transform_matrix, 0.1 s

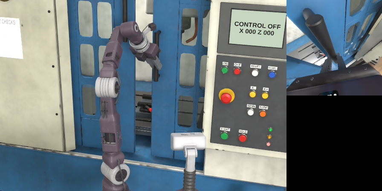R 406 198 1420, 61 25 -75, 38 -93 0, 20. Camera -575 -1358 2116, 46 78 -41, 86 -51 1
matrix: 0.698 0.378 0.608 0.406 0.284 -0.926 0.250 0.198 0.658 -0.002 -0.753 1.420; gripper: 0.020

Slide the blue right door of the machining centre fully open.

matrix: 0.731 0.193 0.654 0.445 0.143 -0.981 0.130 0.160 0.667 -0.002 -0.745 1.420; gripper: 0.000
